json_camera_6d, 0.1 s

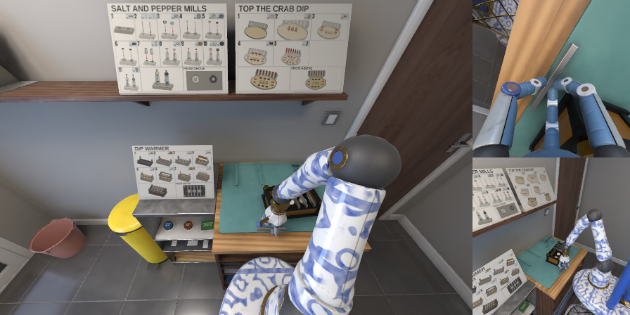R 167 323 735, 0 76 65, -1 -65 76, 7, tips 0 -17 147, 9 6 145, -4 5 146. Base. Camera 754, 0 -76 -65
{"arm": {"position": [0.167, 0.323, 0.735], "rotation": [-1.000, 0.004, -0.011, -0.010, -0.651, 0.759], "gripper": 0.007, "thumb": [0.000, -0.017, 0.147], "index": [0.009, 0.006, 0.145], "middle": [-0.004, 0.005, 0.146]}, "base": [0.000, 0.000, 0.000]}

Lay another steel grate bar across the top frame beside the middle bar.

{"arm": {"position": [0.167, 0.323, 0.735], "rotation": [-1.000, 0.003, -0.011, -0.010, -0.651, 0.759], "gripper": 0.009, "thumb": [0.000, 0.004, 0.135], "index": [-0.014, -0.008, 0.128], "middle": [0.018, -0.011, 0.126]}, "base": [0.000, 0.000, 0.000]}
